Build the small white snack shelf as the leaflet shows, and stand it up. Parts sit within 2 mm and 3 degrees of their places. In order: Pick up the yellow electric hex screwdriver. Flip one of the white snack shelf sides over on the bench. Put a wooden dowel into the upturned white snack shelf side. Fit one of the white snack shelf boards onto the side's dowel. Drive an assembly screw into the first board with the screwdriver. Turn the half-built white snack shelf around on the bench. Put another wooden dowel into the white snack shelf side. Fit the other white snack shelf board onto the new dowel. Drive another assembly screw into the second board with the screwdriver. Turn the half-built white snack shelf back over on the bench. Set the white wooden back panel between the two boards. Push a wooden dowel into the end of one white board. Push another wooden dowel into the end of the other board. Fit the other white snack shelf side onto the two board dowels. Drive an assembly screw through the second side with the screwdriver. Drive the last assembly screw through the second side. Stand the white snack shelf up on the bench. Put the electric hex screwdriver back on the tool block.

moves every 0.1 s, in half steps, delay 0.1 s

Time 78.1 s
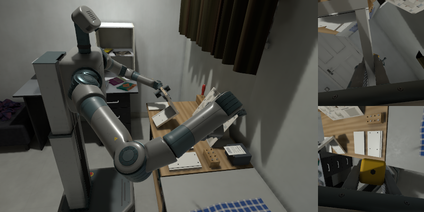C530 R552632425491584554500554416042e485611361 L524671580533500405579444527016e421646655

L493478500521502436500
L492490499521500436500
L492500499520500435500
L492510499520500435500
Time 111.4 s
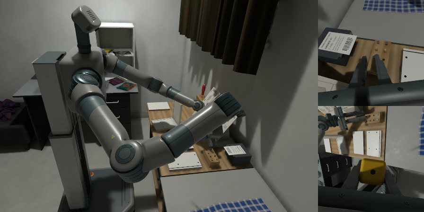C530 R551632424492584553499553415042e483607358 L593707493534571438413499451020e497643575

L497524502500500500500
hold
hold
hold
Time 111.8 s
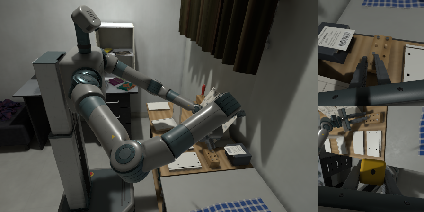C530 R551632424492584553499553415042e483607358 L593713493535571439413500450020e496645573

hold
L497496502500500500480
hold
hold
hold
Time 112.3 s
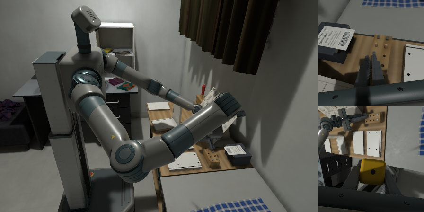C530 R551632424492584553499553415042e483607358 L594713493535571439413500450006e496645572

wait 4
L496480501
L496452501
L481436511
L451440525500498500500
L421454541500496500500
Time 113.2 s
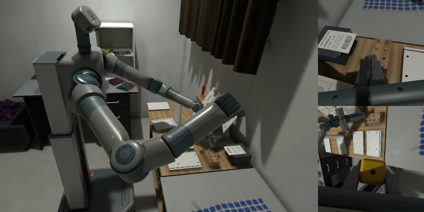C530 R551632424492584553499554416042e483607358 L593707493535571439413500450006e496643577

L396466554498494501500
L384472562498494501500
L380478565498494501500
L381480567498492501500
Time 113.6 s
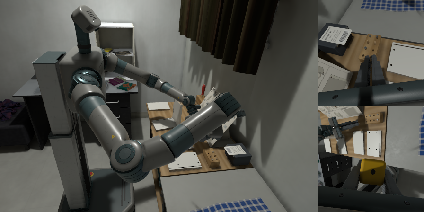C530 R551632424492584553499554416042e483607358 L577700502538571441415501447006e490643600

L381484571498492501500
L385486576498492501500
L386488581500492500500
L391492584500490500500
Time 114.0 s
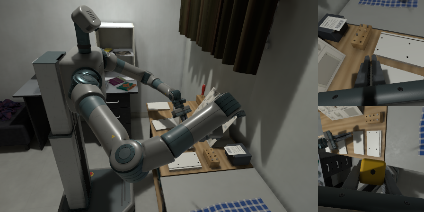C530 R551632424492584553499554416042e483607358 L554697516542571443419500441006e472646625

L394496589500490500500
L399500593498490501500
L403504598498490501500e399484586
L408508602498490501500
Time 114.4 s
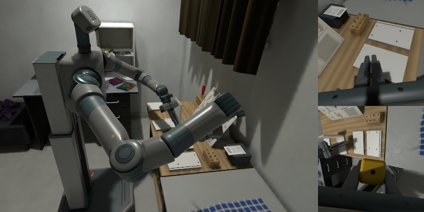C530 R551632424492584553499554416042e483607358 L538696530545570445422501437006e459647637

L415512609500488500500
L423518613501488502500
L432524616501488502500
L443532621500488500500e399450559
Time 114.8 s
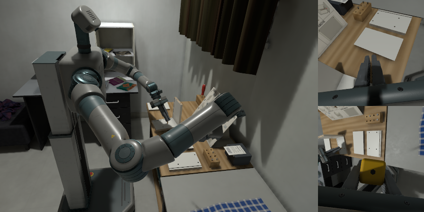C530 R551632424492584553499554416042e483607358 L523698549549571449427500431006e439643651

L454538623500488500500e409446552
L465546617500488500500e424452539
L477556592500490500500e449474521
L487560561
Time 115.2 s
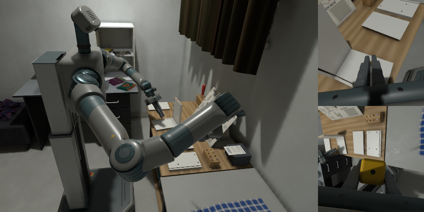C530 R551632424492584553499553415042e483607358 L514705570552571452433500426006e421634661

L492542530
L498518511502498499500
hold
hold
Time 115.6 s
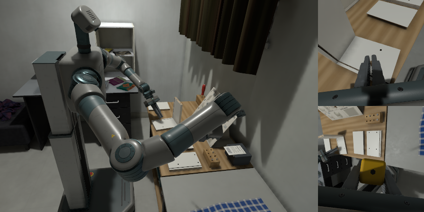C530 R551632424492584553499553415042e483607358 L512713578554571454435500424006e417633662

L497498500
hold
L496504501
L496508501498500501500
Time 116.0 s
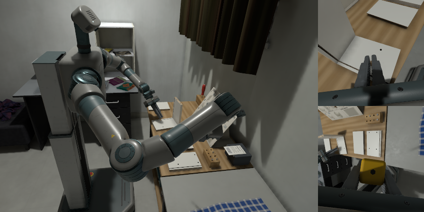C530 R551632424492584553499553415042e483607358 L512713578554571454435501424006e417633662

L496512501
L496510501
L497506500
L497504500
